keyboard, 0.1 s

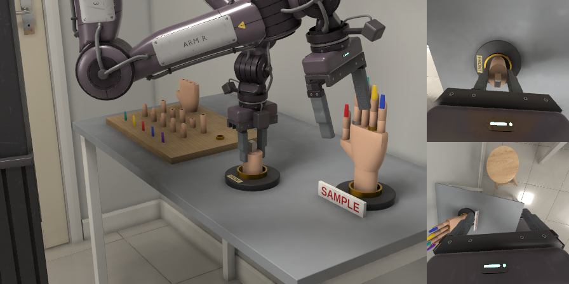R 214 322 1008, 24 97 0, -65 16 -74, 110. L 79 531 1384, -1 100 0, 85 0 53, 39. Base. Camera 1346, -1 34 94, 100 2 0

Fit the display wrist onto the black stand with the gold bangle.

L> f1 z13
